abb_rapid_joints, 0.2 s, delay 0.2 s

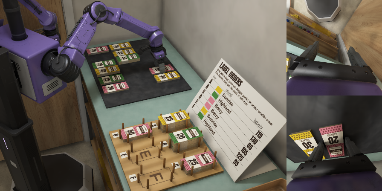R joints 125 -11 -31 82 52 -54 14, 597 -381 883, 14 -10 -99, 57 82 0, 69. L joints 168 16 31 141 -19 -48 51, 310 130 935, 0 0 -100, 26 97 0, 94. Torso joints 693. Base. Camera -640 -1158 1831, 64 46 -62, 58 -81 0
T_ROB_R: MoveAbsJ [125.4,-10.6,-31.2,81.9,52.4,-54.1,13.9], vmax, fine, tool0;
T_ROB_R: g_MoveTo 68.8;
T_ROB_L: MoveAbsJ [167.6,16.2,30.7,140.7,-19.0,-47.8,50.9], vmax, fine, tool0;
T_ROB_L: g_MoveTo 94.0;
Set_torso [693.3];
Set_base [0.0,0.0,0.0];

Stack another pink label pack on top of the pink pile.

T_ROB_R: MoveAbsJ [125.1,-10.5,-31.1,81.7,52.4,-53.7,13.9], vmax, fine, tool0;
